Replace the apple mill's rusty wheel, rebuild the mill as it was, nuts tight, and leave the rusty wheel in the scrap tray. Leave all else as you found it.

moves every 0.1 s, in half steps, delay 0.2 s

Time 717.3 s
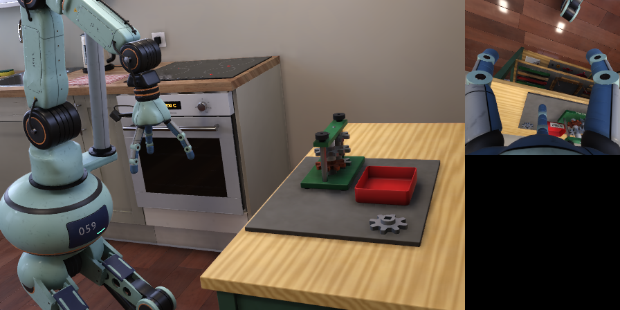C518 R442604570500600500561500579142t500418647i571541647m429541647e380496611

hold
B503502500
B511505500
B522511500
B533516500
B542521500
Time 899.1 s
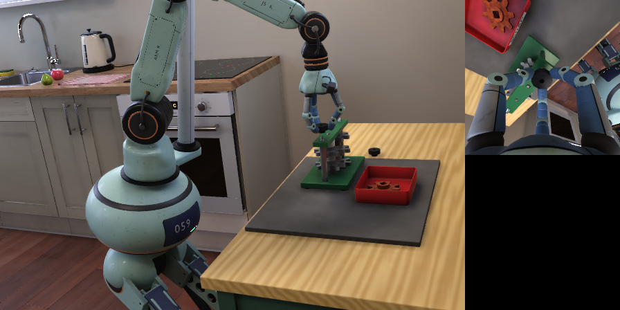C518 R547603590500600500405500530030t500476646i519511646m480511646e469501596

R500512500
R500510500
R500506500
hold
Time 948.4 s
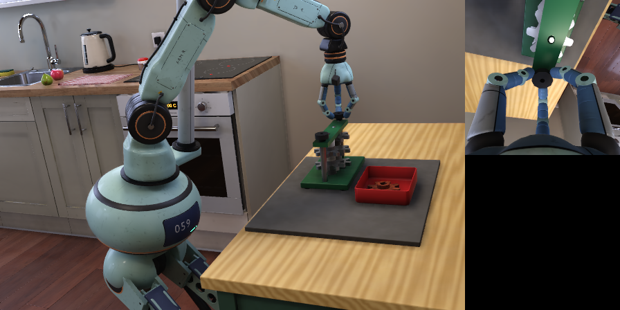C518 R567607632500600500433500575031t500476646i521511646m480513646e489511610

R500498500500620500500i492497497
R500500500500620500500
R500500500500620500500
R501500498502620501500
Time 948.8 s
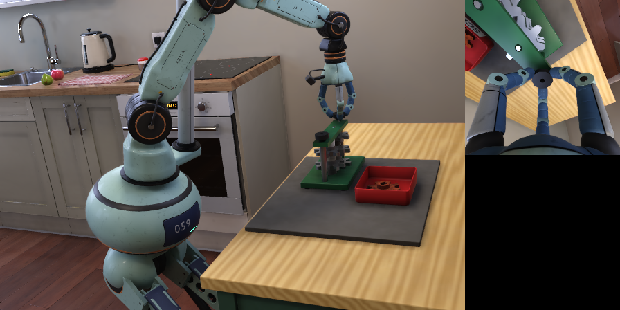C518 R567607632500600500517500599031t500477646i520511646m480513647e489511610

R501500498502618501500
R500500500500620500500
R500500500500618500500
R500498500500618500500
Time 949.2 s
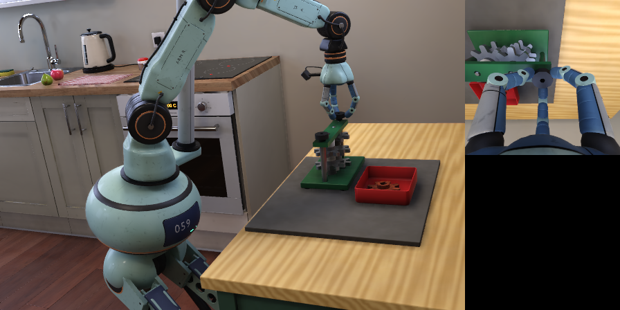C518 R567607632500600500588500548031t500477646i520511646m480513647e489511610

R500500500500622500500
R500500500500622500500
R500498500502618501500
R500500500502618501500
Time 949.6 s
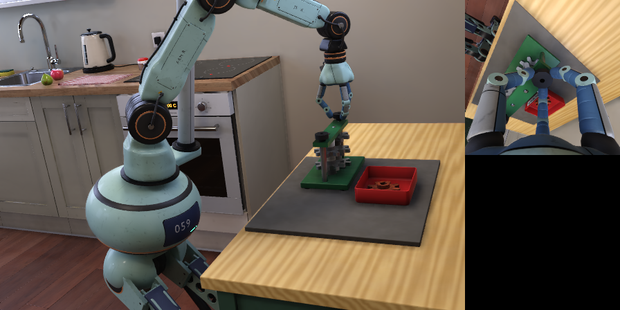C518 R567607632500600500592500461031t500477646i520511646m480513647e489511610

R500500500500620500500
R500498500500620500500
R500500500500620500500
R500500500500620500500
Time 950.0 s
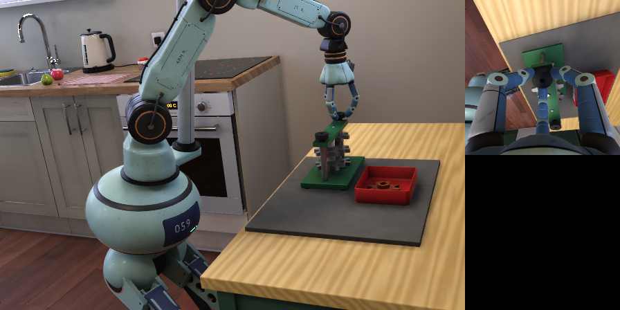C518 R567607632500600500528500404031t500477646i520511646m480513647e489511610

R500498500500622500500
R500500500500620500500
R500500500500612500500
R500498500500570500500
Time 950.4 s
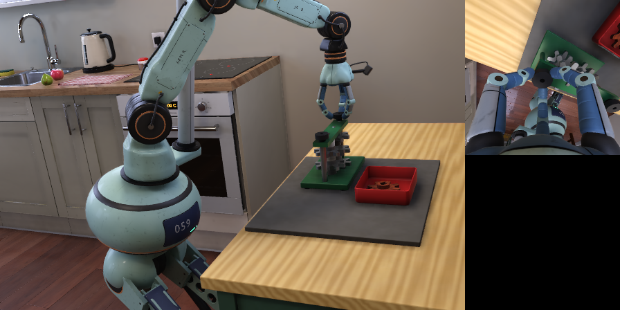C518 R567607632500600500442500419031t500477646i520511646m480513647e489511610

Ri493498498m509493496
Rt500505498i494499498m507494496
Rt500504499i495499499m506495497
R500500500500500500500t500503499i496499499m505496498
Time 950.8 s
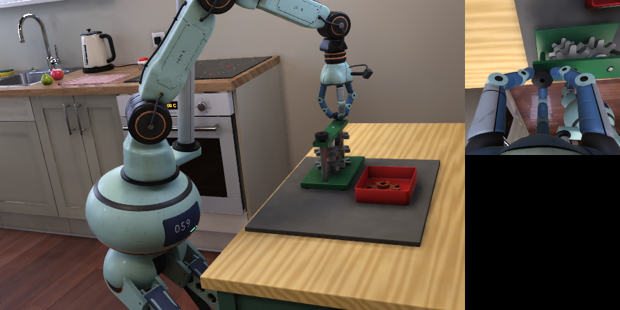C518 R567607632500600500414500450031t500477646i520511646m480512647e489511610

R500500500500502500500t500501500i499500500m502499500
Rt500499500i501500500m499500500
R500500500500502500500t500497500i503501500m497501500
R500500500500494500500t500495500i504502500m496502500
R500500500500450500500
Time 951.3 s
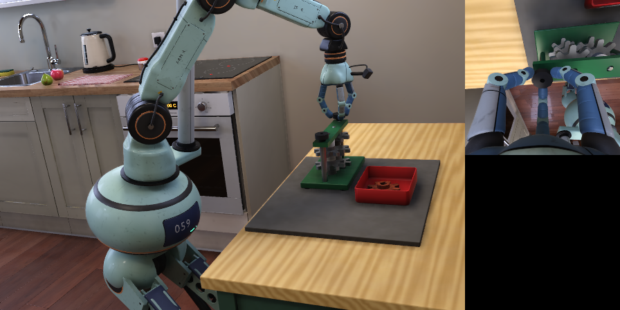C518 R567607632500600500413500450033t500476647i521512647m479513647e489511610

R500500500500406500500i502502500
R500500500500386500500
R500500500500382500500i501501500
R500500500500380500500
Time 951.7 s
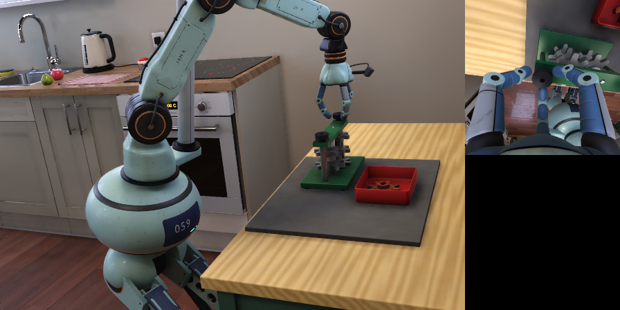C518 R567607632500600500436500423041t500471647i524514647m475515647e489511610

R500500500500380500500
R500500500501380498500
R500500500501380498500
R500500500500380500500
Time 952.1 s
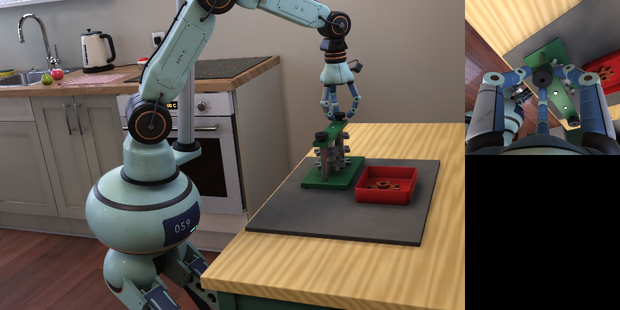C518 R567607632500600500520500402042t500471647i525514647m475515647e489511610

R500500500500380500500
R500500500500380500500
R500500500500380500500
R500500500500380500500
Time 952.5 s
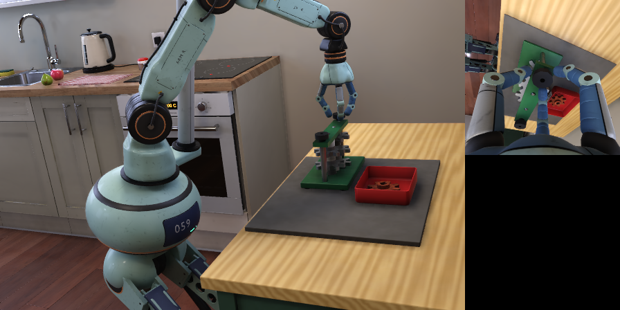C518 R567607632500600500589500454043t500471647i525514647m475515647e489511610

R500500500500380500500
R500500500500380500500
R500500500500380500500
R500500500500378500500
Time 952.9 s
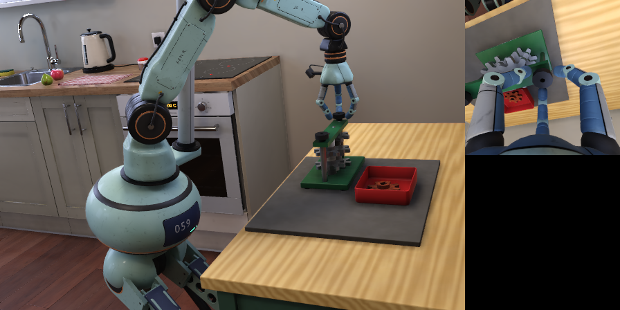C518 R567607632500600500591500541043t500471647i525514647m475515647e489511610

R500500500501380498500
R500500500501382498500
R500500500498380499500
R500500500498378499500
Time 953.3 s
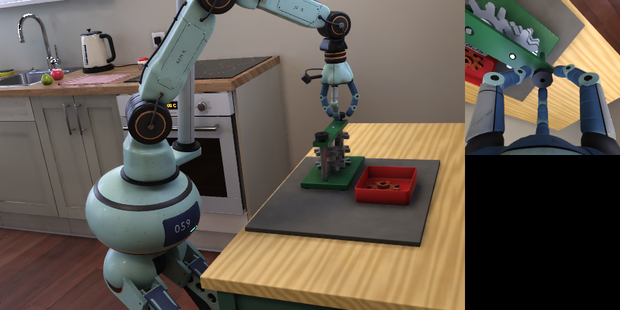C518 R567607632500600500525500597043t500471647i525514647m475515647e489511610

R500500500500380500500
R500500500500380500500
R500500500500380500500
R500500500500382500500
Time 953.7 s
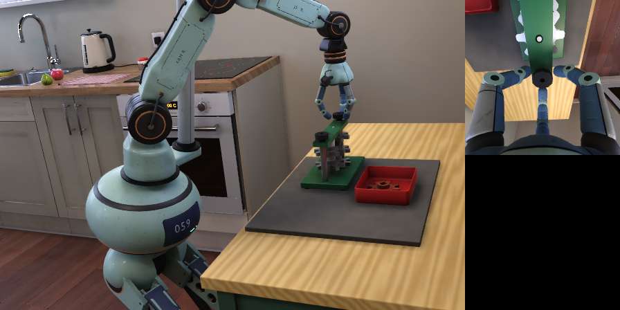C518 R567607632500600500439500579043t500471647i525514647m475515647e489511610

R500500500500388500500
R500500500500432500500
R500500500500474500500
hold
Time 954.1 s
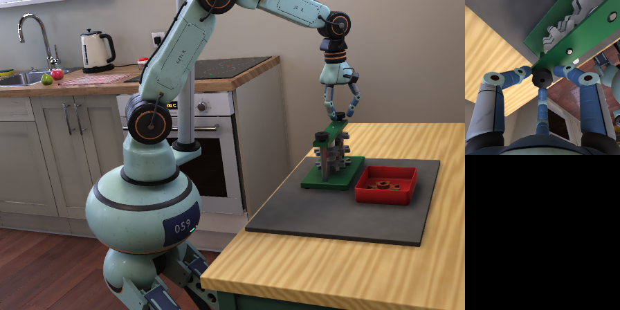C518 R567607632500600500400500505043t500471647i525514647m475515647e489511610

hold
R500500500500498500500t500505500i496498500m505496500
hold
Rt500505500i496498500m505496500
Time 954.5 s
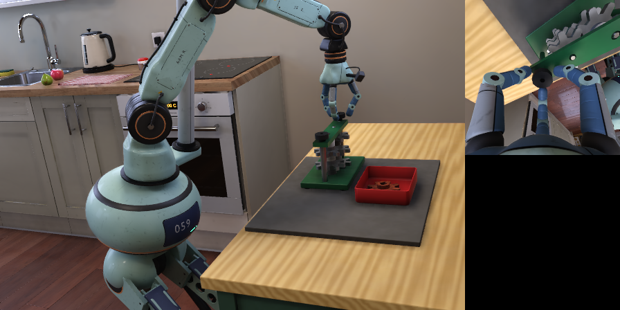C518 R567607632500600500400500493042t500471647i525514647m475515647e489511610

Rt500505500i495497500m506497499
Rt500501500m502499499
R500500500500508500500t500502499i499499499m503498498
R500502500500550500500t500506498i495497498m507496497
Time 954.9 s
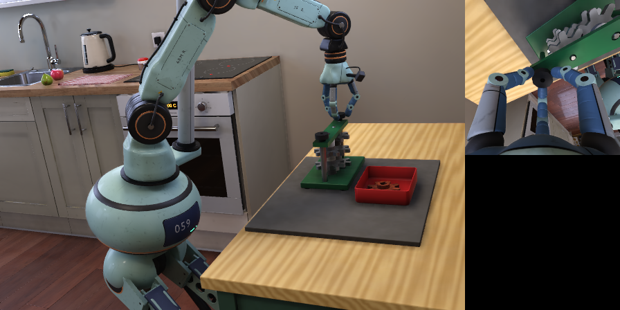C518 R567607632500600500400500492032t500476647i521512647m479512648e489511610

R500502500500594500500t500508497i493496496m510494496
R500500500500616500500t500506498i493497497m508494497
R500500500500618500500t500507497i492497497
R500500500500620500500m509493496
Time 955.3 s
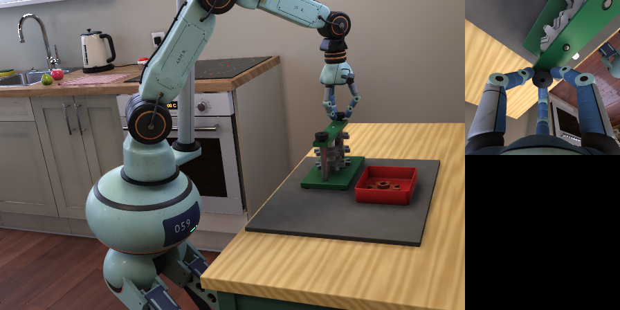C518 R567607632500600500408500539031t500476647i521511646m481512647e489511610

R500500500500620500500t500508497i491496497
R500500500500620500500
R500500500500620500500m509492496
R500500500500620500500
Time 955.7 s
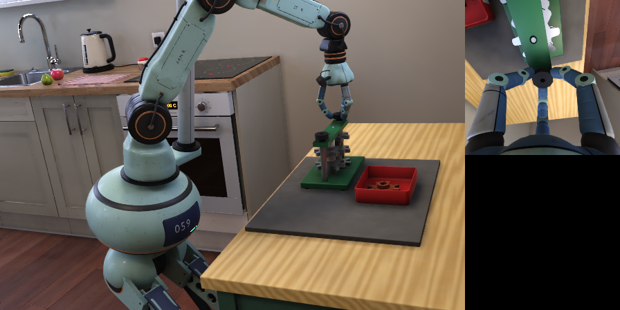C518 R567607632500600500472500596031t500477647i520511646m480512647e489511610

R500500500502620501500
R500500500502620501500
R500500500500620500500
R500500500500620500500
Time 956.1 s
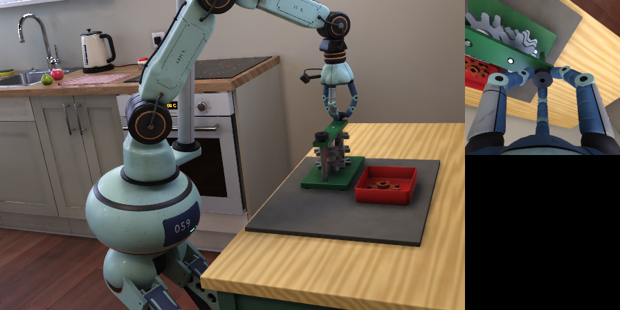C518 R567607632500600500558500581031t500477647i520511647m480512647e489511610

R500500500500618500500
R500500500502618501500
R500500500502620501500
R500500500500620500500
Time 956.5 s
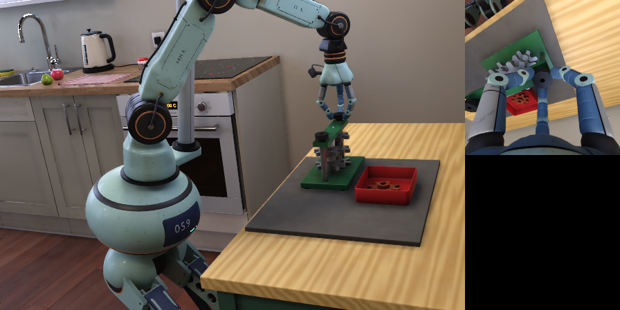C518 R567607632500600500600500505031t500477647i520511647m480512647e489511610

R500500500500620500500
R500500500500618500500
R500500500500620500500
R500500500500620500500
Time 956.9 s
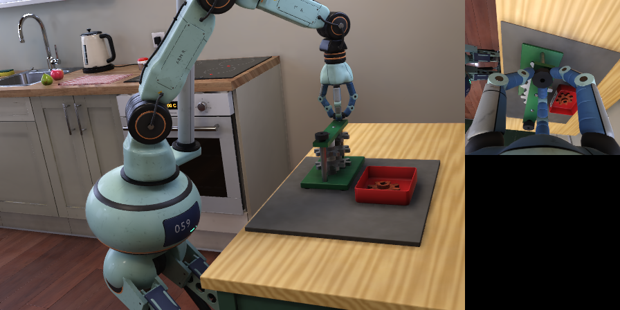C518 R567607632500600500567500426031t500476647i520511647m480512647e489511610

R500500500500622500500i491497496m509492496
R500500500500620500500
R500500500500620500500
R500500500500618500500
